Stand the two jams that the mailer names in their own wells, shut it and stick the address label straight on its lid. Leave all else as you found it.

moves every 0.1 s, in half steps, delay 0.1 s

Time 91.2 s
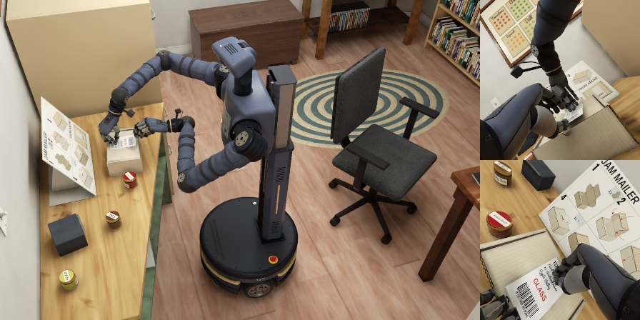C544 R359851643510599509427514433000t513539623i522548625m504549624r487551622l472553610e411796726 L387845650423563486562578512020t515471624i521435625m504436625r487435621l472433609e448850579

R528486525 L518476425501502489500e498494430
R546492538 L500464407502504481500e499488415
R539508534 L479458401502506472500e498478412
R521522517 L461458401503508466500e497470419
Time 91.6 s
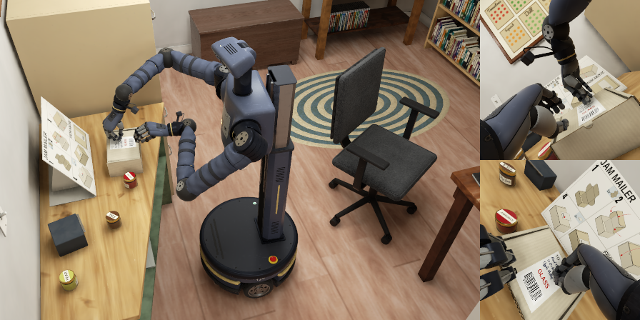C544 R366850649510599510427514433000t514539623i522548625m504549625r487551622l472553610e416796733 L389840634430570489569571512020t515471624i521435625m504436625r487435621l472433609e448847563

R505520503 L450458401504508464500e496464425
R500506500 L450460401504508464500e495460431
R504496502 L451458403504510464500e495456437
R512486503 L453460409503508466500e493454446
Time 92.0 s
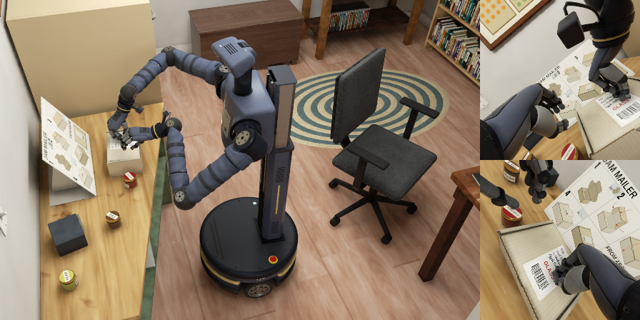C544 R367852650510599509427514433000t513539623i522548625m504549624r487551622l472553610e416796734 L380832613450586494586550509020t515471624i521435625m504436625r487435621l472433609e447839548

R534486508 L464466427504506473500
R556494513 L476476448503506479500
R548508512 L488488474
R523520507
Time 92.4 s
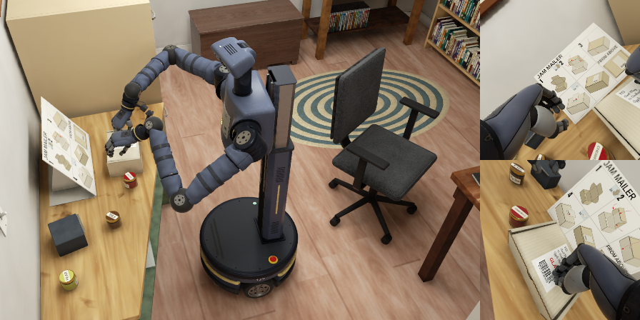C544 R375850652510599510427514433000t514539623i522548625m504549625r487551622l472553610e420796739 L373826599467594499594533505020t515471624i521435625m504436625r487435621l472433609e446833542

R506520501i500502500
R501508498
R502494496
R504486491
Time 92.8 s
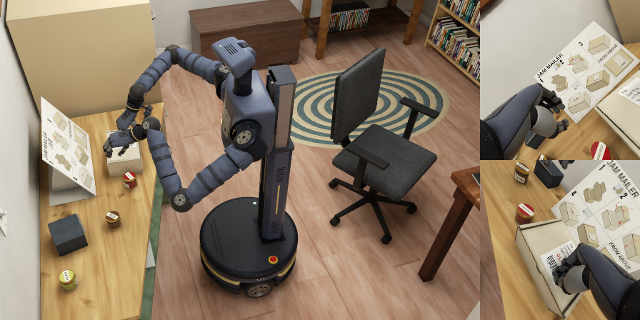C544 R377852653510599510427514433000t513539623i521548625m504549625r487551622l472553610e420797739 L373826599467594499594533505020t515471624i521435625m504436625r487435621l472433609e446833542

R508484466e481488475
R513492446e472490462
R511508454
R504522478
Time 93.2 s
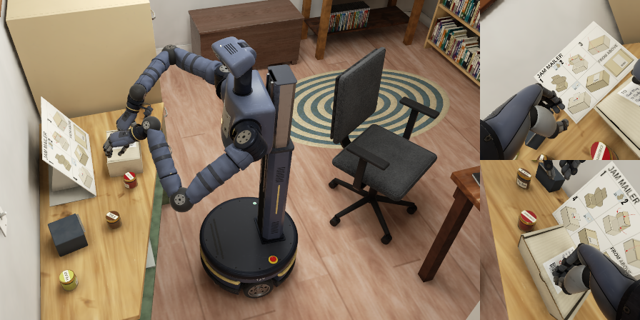C544 R379851644510599510427514433000t513539623i521548625m504549625r487551622l472553610e416795733 L373826598467594499594533505020t515471624i521435625m504436625r487435621l472433609e446833542

R501518494
R500504500
R499494502i501504501
R490486497
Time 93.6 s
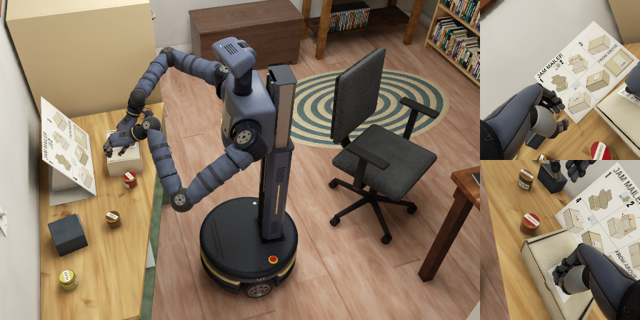C544 R379852643510599510427514433000t513539623i521547625m504549624r487551622l472553610e415796732 L373826599467594498594533505020t515471624i521435625m504436625r487435621l472433609e446833542

R464482492
R443490488
R454506489
R477520493
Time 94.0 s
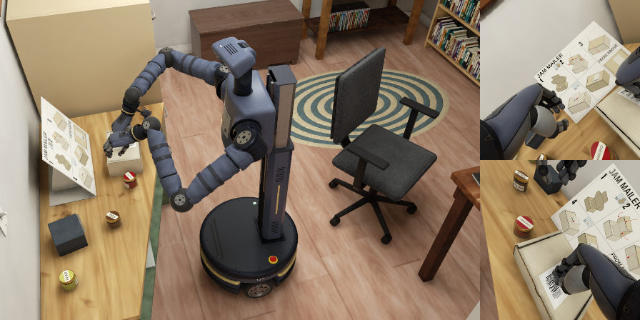C544 R371850642511599510427514433000t513539623i522548625m504550625r487551622l472553610e413796728 L373826599467594499594533505020t515471624i521435625m504436625r487435621l472433609e446833542

R494516499
R499506502
R496496503
R489486499
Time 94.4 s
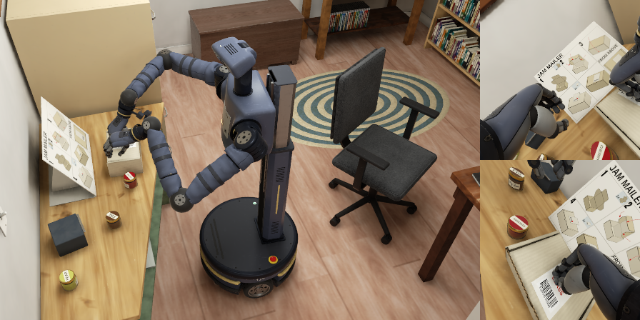C544 R369852641510599509427514433000t513539623i522548625m504549624r487551622l472553610e412797728 L374826599467594499594533505020t515471624i521435625m504436625r487435621l472433609e446833542

R464482492
R444490487t501503499e482490467
R454506489
R478520494
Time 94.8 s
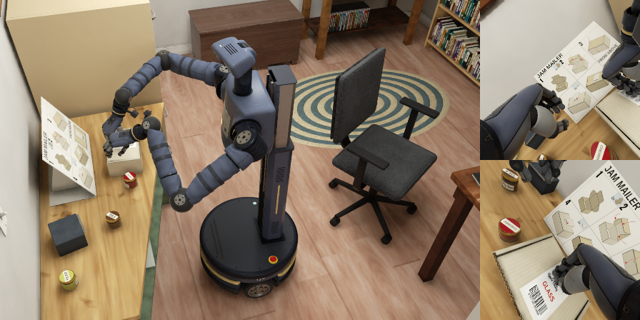C544 R361850639511599510427514433000t513539623i522548625m504550625r487551622l472553610e410795723 L373826599467594499594533505020t515471624i521435625m504436625r487435621l472433609e446833542

R494518499i500502500
hold
R500496504
R498486513
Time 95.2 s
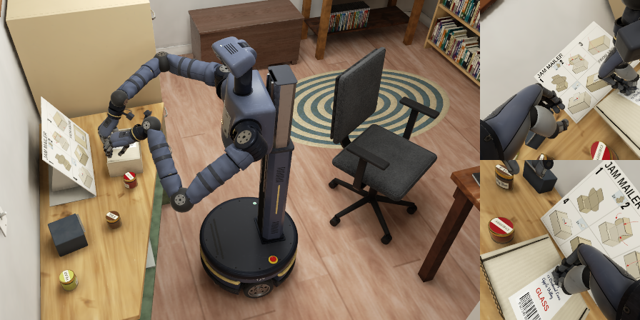C544 R360851639510599509427514433000t513539623i521547625m504549624r487551622l472553610e409796722 L374826599467594499594533505020t515471624i521435625m504436625r487435621l472433609e446833542

R492484534
R489490555
R492508545
R496522522
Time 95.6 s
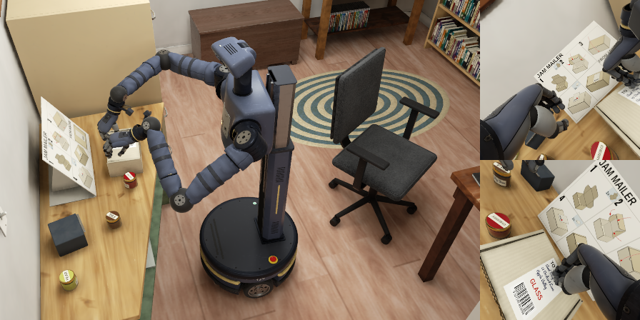C544 R358850648510599509427514433000t513539623i521548625m504550625r487551622l472553610e412796728 L373826599467594499594533505020t515471624i521435625m504436625r487435621l472433609e446833542

R497518505
hold
Ri501504501
hold
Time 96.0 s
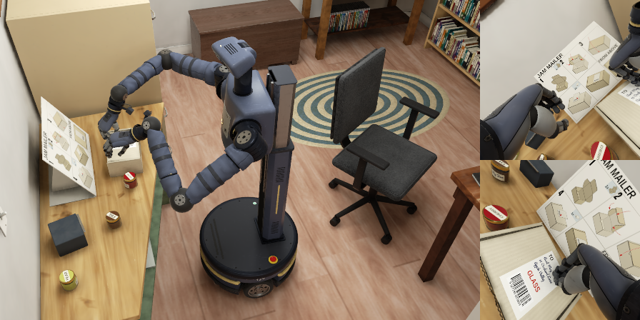C544 R357851648510599509427514433000t513539623i521547624m504549624r487551622l472553610e412797728 L373826599467594499594533505020t515471624i521435625m504436625r487435621l472433609e446833542

Rt501503499
hold
R500502500i501505501 Lt500505500i500495500m500495500r500495500l500495500
R500484500t501496501i502514504m500508502r500507501l499507501 Lt500514500i500487500m500486500r500488500l500487500
R499460502t500482501i501525503m499516502r500516501l498516501 Lt500514500i500486500m500486500r500488500l500486500
